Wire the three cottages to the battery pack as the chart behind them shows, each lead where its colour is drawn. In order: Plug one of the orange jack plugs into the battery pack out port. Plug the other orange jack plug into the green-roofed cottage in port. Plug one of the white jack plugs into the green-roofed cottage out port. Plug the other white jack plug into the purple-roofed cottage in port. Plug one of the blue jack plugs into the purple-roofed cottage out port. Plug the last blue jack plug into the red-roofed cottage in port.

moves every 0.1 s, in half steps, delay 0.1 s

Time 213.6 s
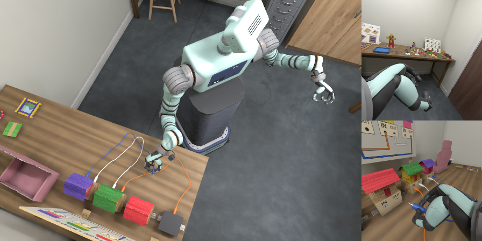C567 R467776300499573432400502503003t515526591i516544592m505538552e482795383 L674755380474553419405500531017t514481590i514440592m505463563e638784471

hold
Rt499509494m500499501
hold
hold
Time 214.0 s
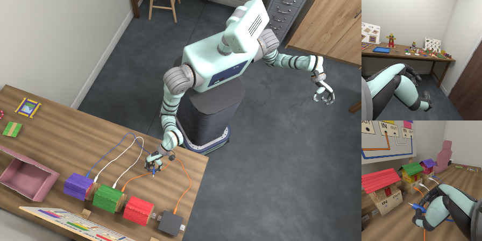C567 R468776300499573432400501503003t515526591i516544592m505538552e482795383 L675755380474553419405500531017t514481590i514440592m505463563e638784471

hold
hold
hold
hold
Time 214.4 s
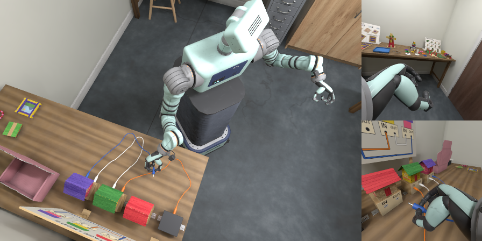C567 R468776300499573432400501503002t515526591i516544592m505537553e482795383 L675755380474553419405500531017t514481590i514440592m505463563e638784471

R498502496502504498500
R499510488504508498500
R503522474508512497500
R503532462513518495500
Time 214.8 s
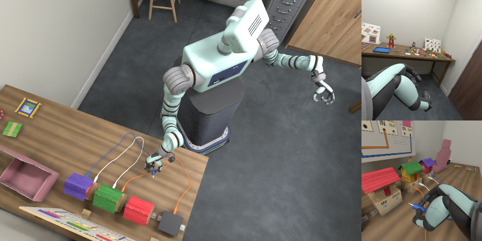C567 R468778298497574433400502506002t514526590i516544592m505537553e484795381 L675755380474553419405500531017t514481590i514440592m505463563e638784471

R503538456515524494500t500510494i503487491
R504542452517526494500t500512493i503485490
R502540452517524496500t501514492i504484488e531484441
R499534456513520495500t501516490i504482485
